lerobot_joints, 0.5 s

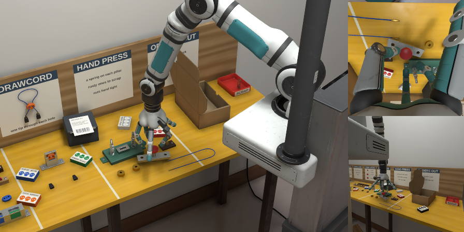R joints -15 55 102 0 23 -7, 551 133 97, 0 0 -100, 93 37 0, 52, tips 0 -34 146, 112 -37 129, 20 28 147, -20 28 146, -109 -36 132. Torso joints 868. Base. Camera -624 1204 1370, 57 -57 -59, -71 -71 0
{"j1.pos": -15.1, "j2.pos": 54.9, "j3.pos": 102.1, "j4.pos": -0.1, "j5.pos": 22.8, "j6.pos": -6.6, "grip.pos": 33, "thumb_x.pos": 0.0, "thumb_y.pos": -33.7, "thumb_z.pos": 146.5, "index_x.pos": 112.4, "index_y.pos": -36.7, "index_z.pos": 129.4, "middle_x.pos": 20.0, "middle_y.pos": 27.6, "middle_z.pos": 146.6, "ring_x.pos": -19.9, "ring_y.pos": 27.6, "ring_z.pos": 146.2, "little_x.pos": -109.4, "little_y.pos": -35.7, "little_z.pos": 132.3, "t1.pos": 868.4, "forward.pos": 0.0, "left.pos": 0.0, "turn_left.pos": 0.0}

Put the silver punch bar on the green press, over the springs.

{"j1.pos": -15.1, "j2.pos": 59.0, "j3.pos": 99.6, "j4.pos": -0.2, "j5.pos": 21.2, "j6.pos": -6.4, "grip.pos": 26, "thumb_x.pos": 0.0, "thumb_y.pos": -27.2, "thumb_z.pos": 146.5, "index_x.pos": 112.2, "index_y.pos": -36.4, "index_z.pos": 129.5, "middle_x.pos": 15.9, "middle_y.pos": 22.1, "middle_z.pos": 146.6, "ring_x.pos": -16.9, "ring_y.pos": 22.6, "ring_z.pos": 146.2, "little_x.pos": -113.1, "little_y.pos": -36.6, "little_z.pos": 128.6, "t1.pos": 868.4, "forward.pos": 0.1, "left.pos": -0.2, "turn_left.pos": 0.0}
